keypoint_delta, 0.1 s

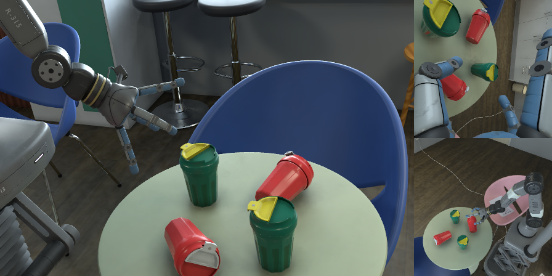R -130 467 841, 74 67 11, 44 -35 -83, 80, tips 0 -47 123, 94 0 110, 0 46 123, -94 0 110. Camera 1462, -5 51 86, 100 9 0

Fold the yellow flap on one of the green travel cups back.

R511528530469507521499512526t500500500i502500498m500500500r498500498
